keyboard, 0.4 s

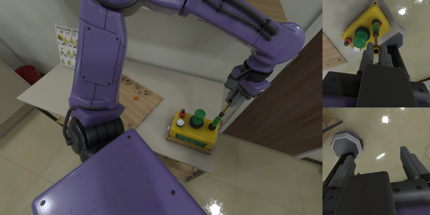R 652 282 -250, 0 100 0, 67 0 -74, 94. L 251 371 279, 1 100 1, 36 1 -93, 15. Base. Head 48 56. Camera 747, 0 83 56, 100 0 0

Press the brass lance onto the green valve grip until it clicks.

L> f8 w1 x14
